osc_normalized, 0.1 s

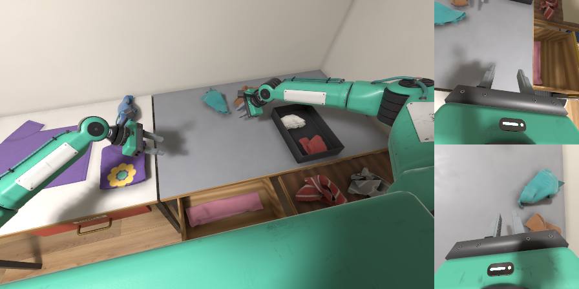R 721 -251 890, 38 38 -84, 90 3 42, 24. L 552 103 960, 3 -74 -67, -100 -3 -2, 50. Base. Head -12 54. Camera 127 -15 1508, 57 -12 -81, -21 -98 0

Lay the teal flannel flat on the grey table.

[0.105, 0.000, -0.020, 0.033, -0.021, 0.014, 0.56, 0.041, 0.008, 0.004, -0.068, 0.002, 0.000, 0.05, 0.000, 0.000, 0.000, 0.000, 0.000]
